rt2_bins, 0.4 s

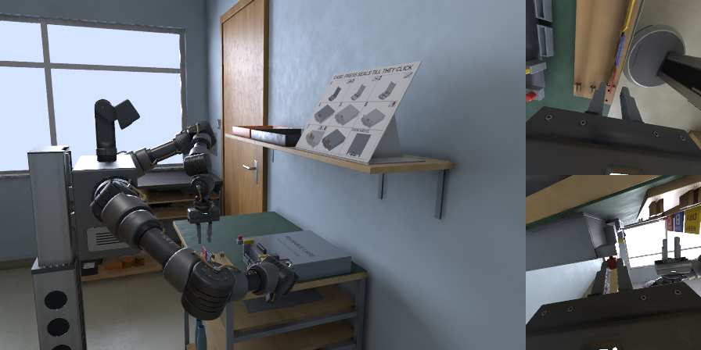R 535 -211 869, 15 98 -14, -99 15 0, 14. L 371 10 893, 0 -1 -100, -100 -2 0, 26. Base. Camera 70 -1346 1381, 36 92 -17, 93 -37 1

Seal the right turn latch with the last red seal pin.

0 128 128 120 128 128 128 245 128 128 128 128 128 128 195 128 128 128
